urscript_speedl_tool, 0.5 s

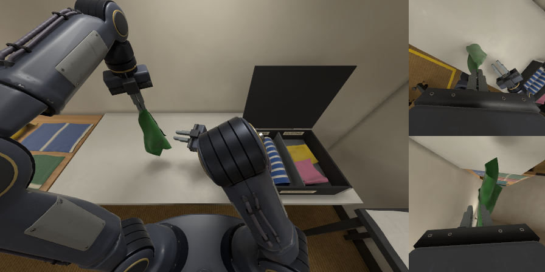R -118 455 401, -94 17 30, -26 25 -93, 19. L -214 279 378, -3 100 8, 90 0 43, 2. Base. Head 0 49. Camera 686, 0 75 66, 100 0 0

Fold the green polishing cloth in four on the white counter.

speedl(in_tool([0.005, -0.007, 0.018, -0.22, -0.08, -0.07]), a=5) # right
rq_move(212) # right
speedl(in_tool([0.000, 0.000, 0.000, 0.00, 0.00, 0.00]), a=5) # left
rq_move(255) # left
set_base([0.000, 0.000, 0.000])
set_head([0.00, 0.00])
